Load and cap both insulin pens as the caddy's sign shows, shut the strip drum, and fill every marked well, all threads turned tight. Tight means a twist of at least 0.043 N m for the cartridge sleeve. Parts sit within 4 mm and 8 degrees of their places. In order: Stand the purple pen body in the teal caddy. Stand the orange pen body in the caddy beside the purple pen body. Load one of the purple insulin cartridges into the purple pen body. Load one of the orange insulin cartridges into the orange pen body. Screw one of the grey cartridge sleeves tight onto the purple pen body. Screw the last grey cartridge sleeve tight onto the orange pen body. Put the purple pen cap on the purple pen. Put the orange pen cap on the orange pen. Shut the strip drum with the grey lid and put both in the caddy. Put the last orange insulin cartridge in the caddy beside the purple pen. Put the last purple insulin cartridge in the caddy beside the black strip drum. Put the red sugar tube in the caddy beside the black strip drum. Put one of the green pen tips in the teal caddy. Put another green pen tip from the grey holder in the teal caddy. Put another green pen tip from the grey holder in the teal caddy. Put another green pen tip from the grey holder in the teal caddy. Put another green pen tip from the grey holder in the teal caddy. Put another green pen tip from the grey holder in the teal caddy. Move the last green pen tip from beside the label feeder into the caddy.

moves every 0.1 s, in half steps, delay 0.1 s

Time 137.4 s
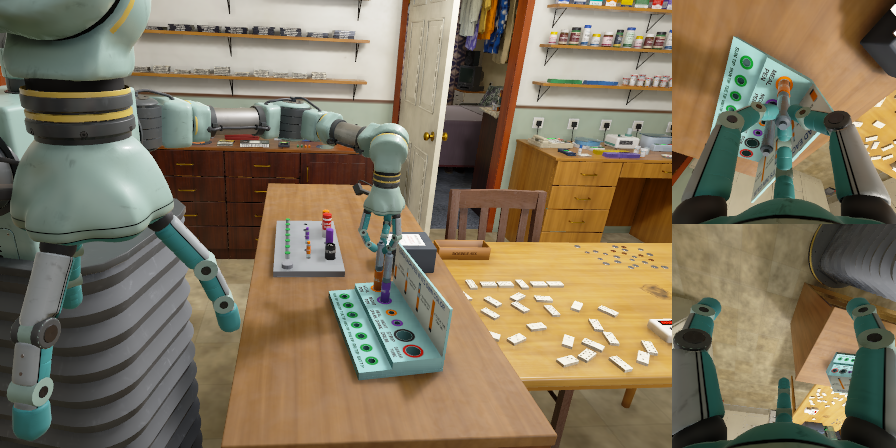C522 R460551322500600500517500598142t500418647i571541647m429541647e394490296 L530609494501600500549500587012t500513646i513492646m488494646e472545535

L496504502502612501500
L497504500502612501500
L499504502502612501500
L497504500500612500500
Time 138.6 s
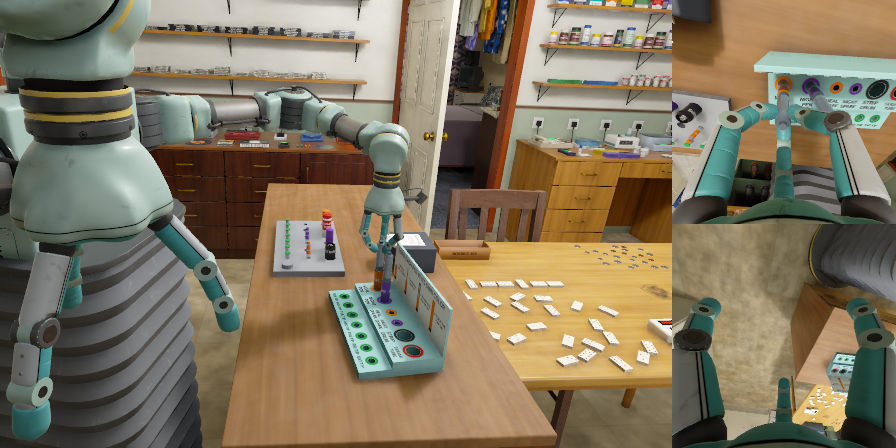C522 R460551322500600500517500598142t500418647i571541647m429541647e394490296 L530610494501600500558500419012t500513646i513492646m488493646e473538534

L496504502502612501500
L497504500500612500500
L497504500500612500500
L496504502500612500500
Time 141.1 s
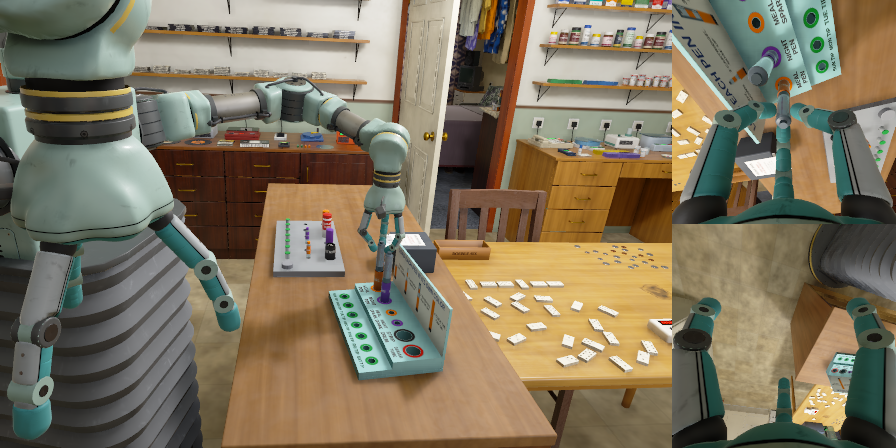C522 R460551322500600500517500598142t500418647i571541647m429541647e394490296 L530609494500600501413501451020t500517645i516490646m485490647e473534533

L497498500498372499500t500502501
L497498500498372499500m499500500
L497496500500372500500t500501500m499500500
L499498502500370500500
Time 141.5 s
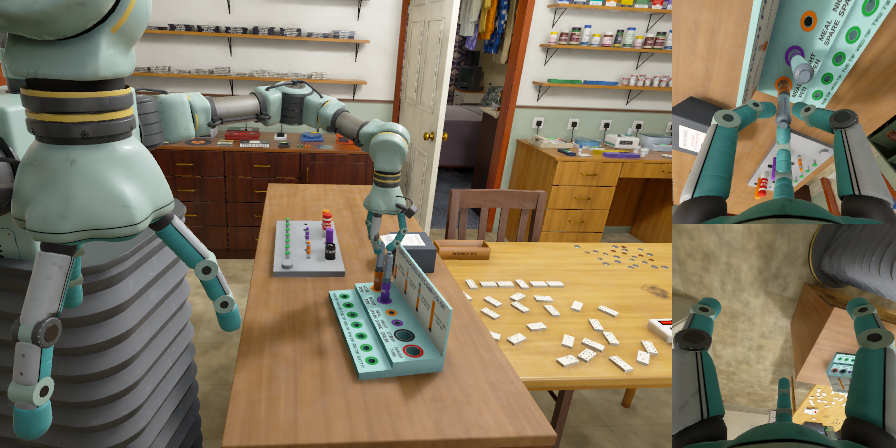C522 R460551322500600500517500598142t500418647i571541647m429541647e394490296 L530609494500600500472500404023t500519646i517490646m483490647e473536534

L497498500500370500500i501500500
L497498500498370499500
L497498500498372499500
L497498500498372499500
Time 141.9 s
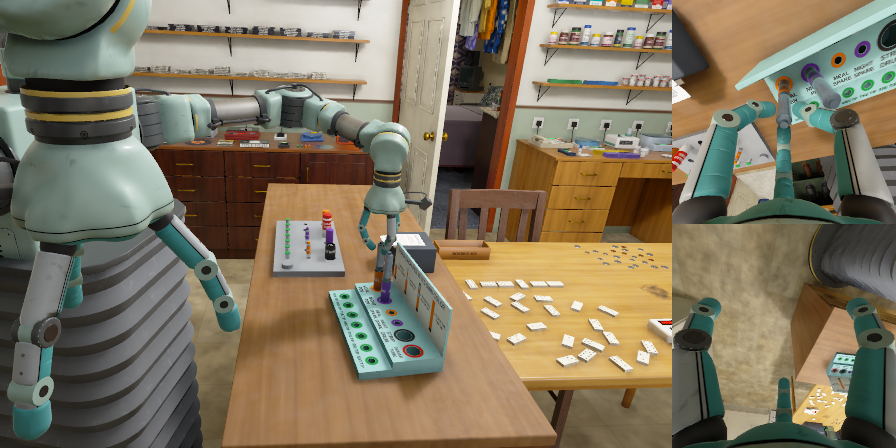C522 R460551322500600500517500598142t500418647i571541647m429541647e394490296 L530609494500600500547500412024t500520646i517490646m483490647e472539535

L497498500500372500500
L497498500500372500500
L497496500500372500500
L497498500500370500500
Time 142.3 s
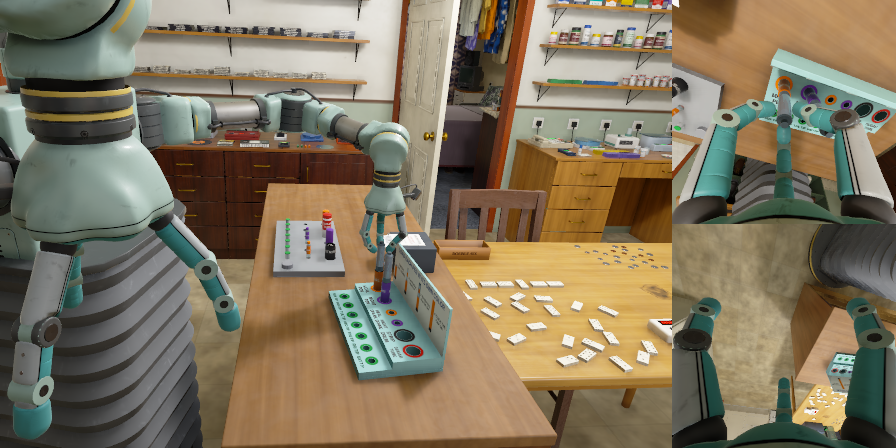C522 R460551322500600500517500598142t500418647i571541647m429541647e394490296 L530609494500600500595500468024t500520646i517490646m483490647e472541535

L497496500498370499500
L497498500498370499500
L497498500498372499500
L497498500500372500500
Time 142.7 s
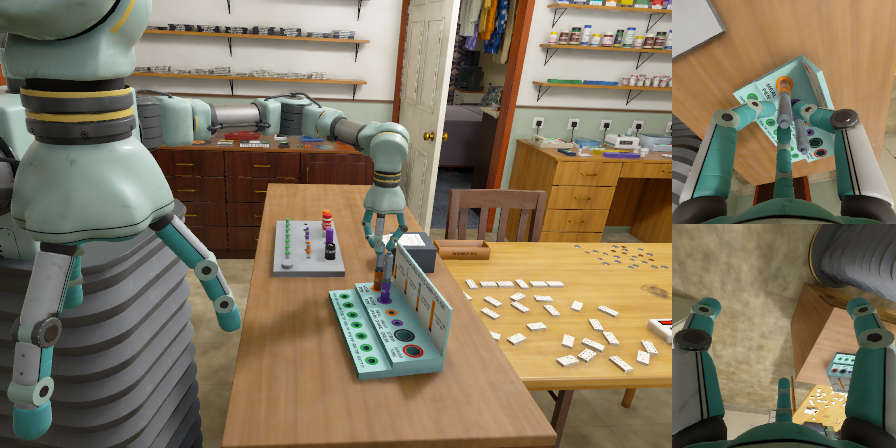C522 R460551322500600500517500598142t500418647i571541647m429541647e394490296 L530609494501600500590499543024t500520646i517490646m483490647e472544535

L497498500500372500500
L499496502500372500500
L497498500498370499500
L497498500498370499500
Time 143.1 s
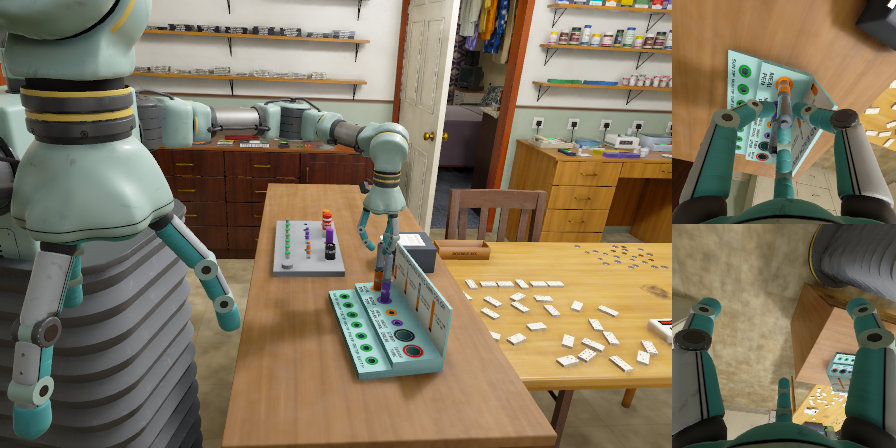C522 R460551322500600500517500598142t500418647i571541647m429541647e394490296 L530609494501600500544499590024t500520646i517490646m483490647e472546535

L497498500498370499500
L497498500499372502500
L497496500499372502500e503516492
L497498500500372500500
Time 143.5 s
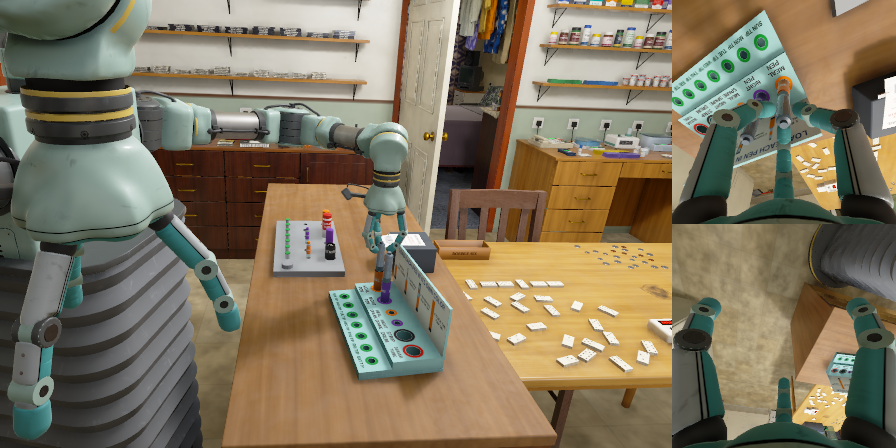C522 R460551322500600500517500598142t500418647i571541647m429541647e394490296 L530609494500600500460500592024t500520646i517490646m483490647e472551535

L498496499500378500500t500496500i497501500m504502500
L498498499500416500500i496502500m504503500
Lt500496500m505503500
Lt500496500i496502500m504503500
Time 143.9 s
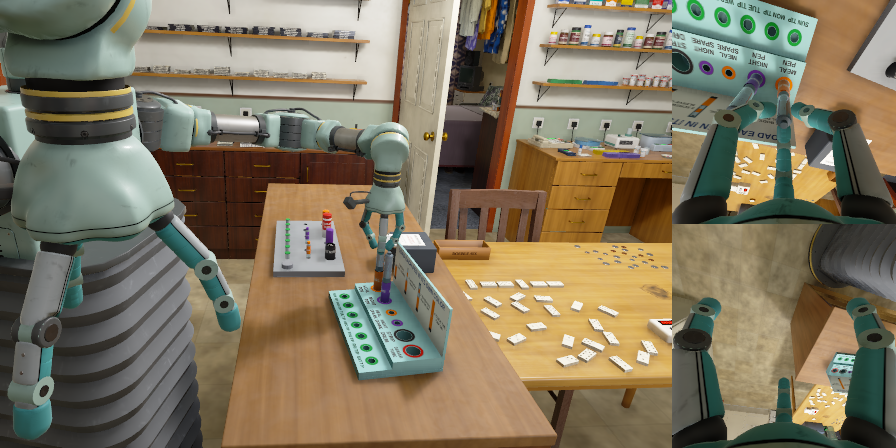C522 R460551322500600500517500598142t500418647i571541647m429541647e394490296 L530609494500600500414500550018t500517646i515491646m486492647e472553534

Lt500499500i499500500m501501499
Lt500495497i493504496m508505495
Lt500489494i486508492m515509491
Lt500486492i483510489m518511488
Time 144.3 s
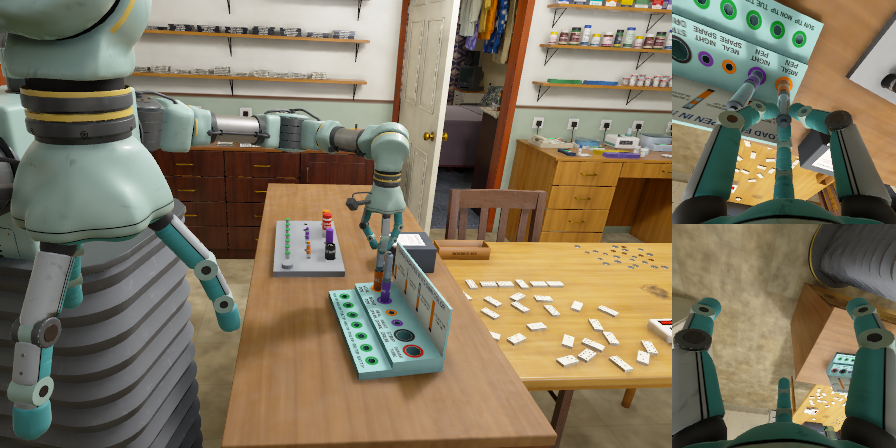C522 R460551322500600500517500598142t500418647i571541647m429541647e394490296 L530609494500600500413500549014t500515646i513492646m487493646e472553534

Lm518510489
L497498500501506498500t500491496i489507494m512507493
L497502500501536498500
L497506500500570500500
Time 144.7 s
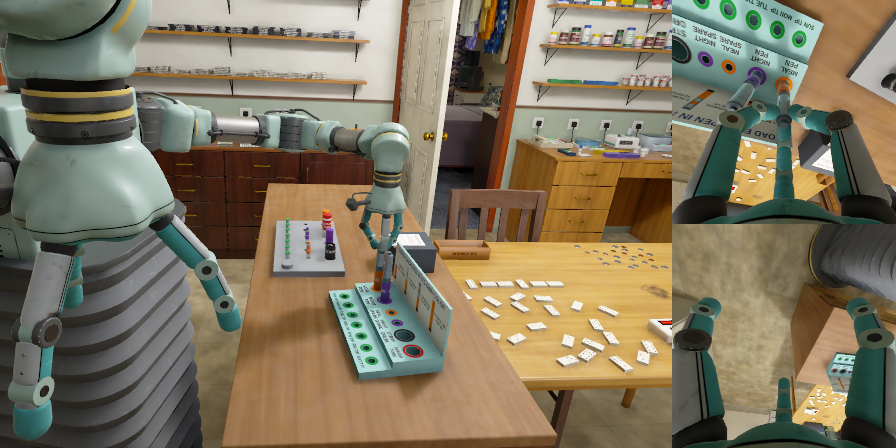C522 R460551322500600500517500598142t500418647i571541647m429541647e394490296 L530609494500600501414500550013t500514646i513493645m488493646e472553534

L497510500500596500500
L499512502500604500500t500490495i488507493m513507493
L499512502500608500500t500488494i486508491m516508491
L498510503502608501500t500487493i484509490m517509489
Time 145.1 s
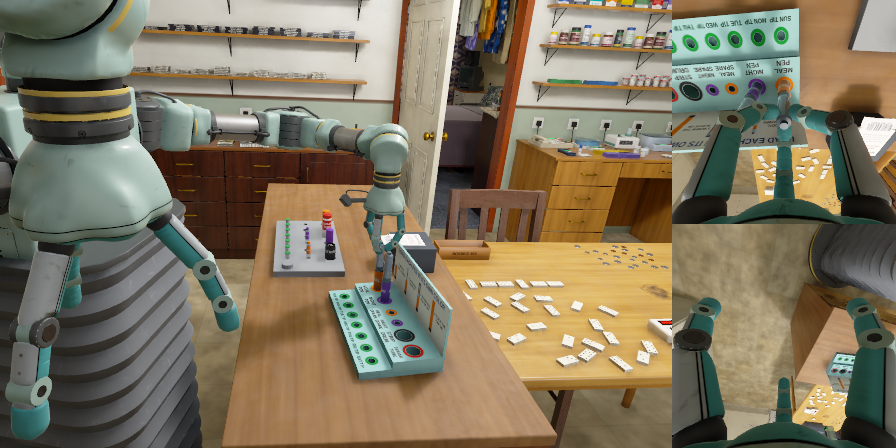C522 R459551322500600500517500598142t500418647i571541647m429541647e394490296 L530610494501600500452500588012t500514646i512493645m488494646e472551535

L498510503502610501500i484510491m518509490
L496510502502608501500i485510491
L496510502502608501500
L496510502502608501500
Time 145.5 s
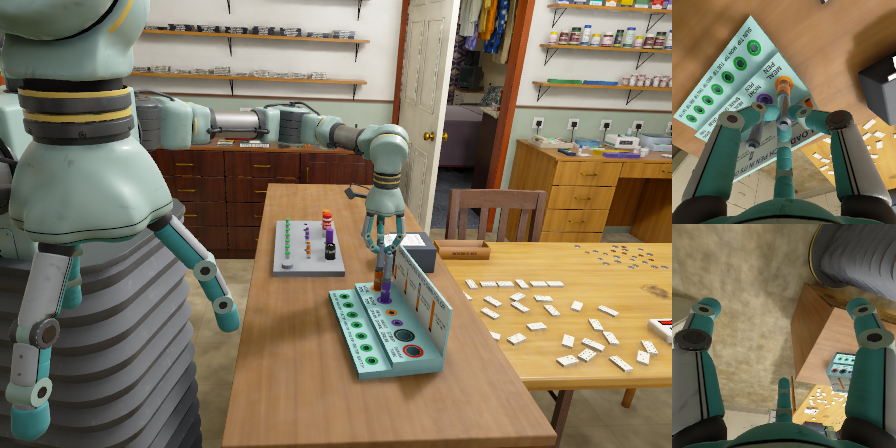C522 R460551322500600500517500598142t500418647i571541647m429541647e394490296 L530610494501600500506500600012t500514645i512493645m488493646e472548535

L496508502502610501500
L496510502502610501500
L498510503502610501500
L498510503502608501500
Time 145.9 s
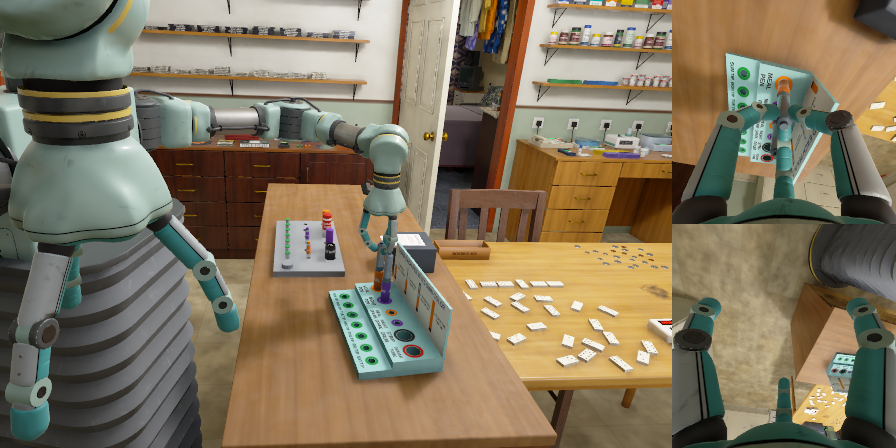C522 R460551322500600500517500598142t500418647i571541647m429541647e394490296 L530610494501600500571499571012t500514645i512493645m488493646e472545535

L498508503502608501500
L496510502502608501500
L496510502502610501500
L496510502502610501500
